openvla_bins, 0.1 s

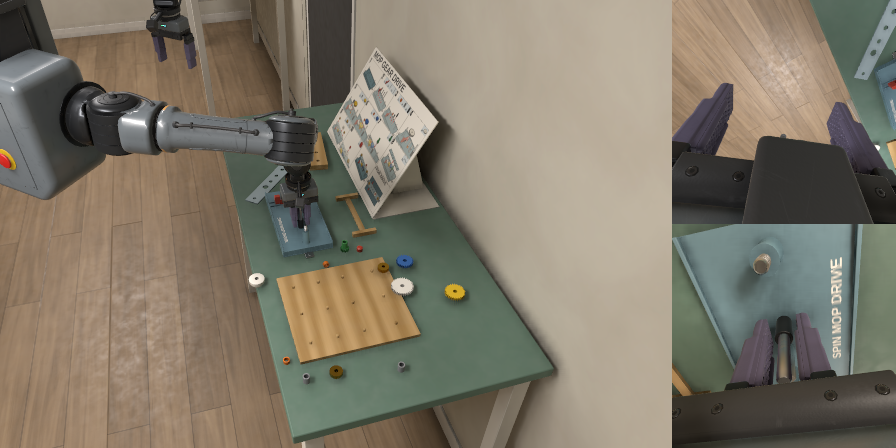R -99 -11 1579, 0 76 66, -96 19 -21, 25. L -454 -469 1615, 0 76 65, 90 28 -33, 94. Base. Camera 1067, 0 -76 -65

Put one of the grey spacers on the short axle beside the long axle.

128 125 125 128 128 128 67 128 128 128 128 128 128 255 128 128 128
